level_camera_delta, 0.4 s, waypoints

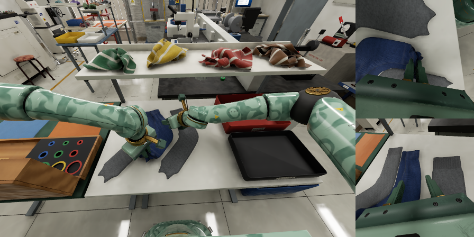R -42 440 388, -54 66 52, 77 13 63, 55. L -125 450 216, 2 100 3, -56 4 -82, 7. Base. Head -3 48. Camera 502, 0 74 67, 100 0 0

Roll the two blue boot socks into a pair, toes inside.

R563503494510487514500 L500500500500500501499 B500500500 E499500
